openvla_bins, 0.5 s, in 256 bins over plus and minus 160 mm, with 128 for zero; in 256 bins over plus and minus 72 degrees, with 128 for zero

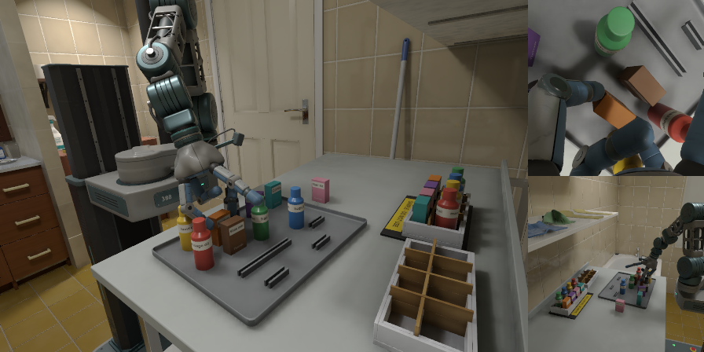R -94 82 587, 36 92 11, -63 33 -71, 44, tips 0 -31 157, 126 0 136, 0 32 158, 24 0 99. Base. Camera 315, -6 -95 -30

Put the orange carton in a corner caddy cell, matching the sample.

128 128 128 128 128 128 43 128 128 128 128 128 128 128 126 127 128 128 128 128 128 128
